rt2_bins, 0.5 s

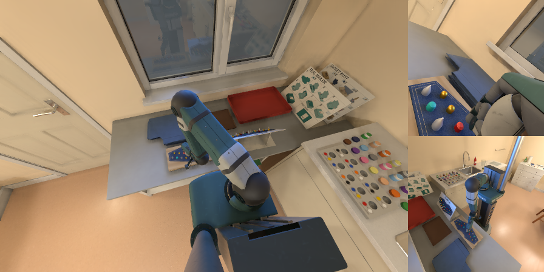R 408 220 69, 21 20 -96, 88 39 27, 0, tips 21 44 80, 17 48 124, 6 43 74. Base. Camera 6 160 933, 50 -9 -86, -19 -98 0

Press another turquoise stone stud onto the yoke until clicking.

0 123 101 114 128 128 115 255 128 128 128 128 128 128 128 128 128 128 128 128
